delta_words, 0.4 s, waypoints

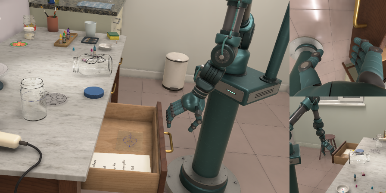R 203 575 913, -33 94 1, -94 -33 1, 83, tips 0 -52 144, 35 49 147, 12 49 147, -12 49 147, -35 49 147. Camera 631, 5 45 89, 99 -10 0

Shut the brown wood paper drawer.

R left 11 down 25 tipaway 0 close 1t500500500i500500500m500500500r500500500l500500500
